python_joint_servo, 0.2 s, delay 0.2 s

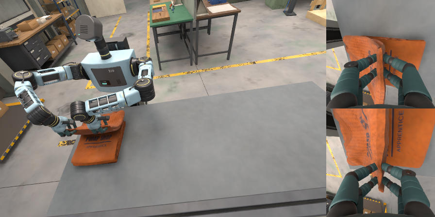R joints 116 38 -116 94 122 -93 45, 435 -176 995, -31 -2 -95, 95 6 -31, 1, tips 18 -11 129, 19 7 128, -19 8 129, -19 -11 130. L joints 96 16 -90 83 -67 98 75, 418 9 995, -31 -3 -95, 94 10 -31, 3, tips 19 9 128, 19 -10 129, -19 -10 129, -19 9 128. Torso joints 671. Base. Camera 905 479 1635, -69 -15 -71, -8 99 -13
right.servo_j([2.022, 0.658, -2.019, 1.637, 2.137, -1.617, 0.790])
right.gripper.move(0.001)
right.move_thumb(0.018, -0.011, 0.129)
right.move_index(0.019, 0.007, 0.128)
right.move_middle(-0.019, 0.008, 0.129)
right.move_ring(-0.019, -0.011, 0.130)
left.servo_j([1.679, 0.282, -1.565, 1.453, -1.170, 1.705, 1.309])
left.gripper.move(0.003)
left.move_thumb(0.019, 0.009, 0.128)
left.move_index(0.019, -0.010, 0.129)
left.move_middle(-0.019, -0.010, 0.129)
left.move_ring(-0.019, 0.009, 0.128)
torso.move(0.671)
base.move(0.000, 0.000, 0.000)

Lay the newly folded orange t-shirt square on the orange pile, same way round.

right.servo_j([1.928, 0.573, -2.032, 1.482, 2.122, -1.613, 0.719])
right.gripper.move(0.000)
right.move_thumb(0.018, 0.008, 0.120)
right.move_index(0.019, -0.019, 0.111)
right.move_middle(-0.019, -0.020, 0.111)
right.move_ring(-0.019, 0.020, 0.110)
left.servo_j([1.626, 0.237, -1.597, 1.315, -1.199, 1.700, 1.206])
left.gripper.move(0.000)
left.move_thumb(0.018, -0.008, 0.120)
left.move_index(0.019, 0.019, 0.111)
left.move_middle(-0.019, 0.019, 0.111)
left.move_ring(-0.019, -0.018, 0.111)
